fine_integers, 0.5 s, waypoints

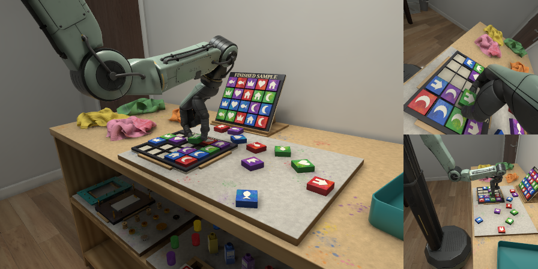R 533 16 74, -11 -20 -97, 2 98 -20, 24, tips 20 26 149, 19 86 150, 8 53 80, -14 50 71. Base. Camera -26 -542 348, 68 65 -33, 68 -73 -5
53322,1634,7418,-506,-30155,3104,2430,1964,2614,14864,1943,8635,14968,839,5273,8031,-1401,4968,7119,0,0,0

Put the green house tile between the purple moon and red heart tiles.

53286,1482,5741,-387,-30165,3297,969,1983,3148,14790,1968,8157,14897,836,5272,8082,-1404,4970,7110,0,-1,-1
